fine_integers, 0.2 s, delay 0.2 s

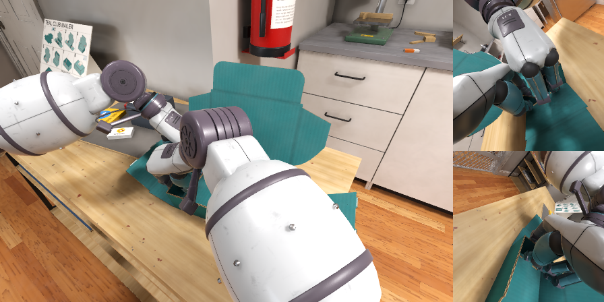R 584 71 39, 33 7 -94, -5 100 6, 0, tips 22 50 153, 30 66 154, 5 68 155. L 651 77 41, 22 -3 -97, -5 100 -4, 0, tips 20 -49 152, 30 -66 154, 5 -67 154. Base. Camera 298 -212 441, 68 39 -62, 47 -88 -3
58355,7141,3911,-508,27989,966,0,2156,4988,15253,3028,6649,15435,506,6809,15456,65054,7684,4099,-830,29168,-550,0,1970,-4936,15248,3002,-6625,15429,548,-6716,15374,0,0,0

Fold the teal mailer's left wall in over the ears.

58898,7134,2628,-518,27936,915,0,2453,7394,14178,2900,4866,14658,601,5895,14995,64872,7679,2408,-823,29286,-546,17,2744,-7437,14246,2901,-4906,14653,620,-5875,15011,1,17,-1
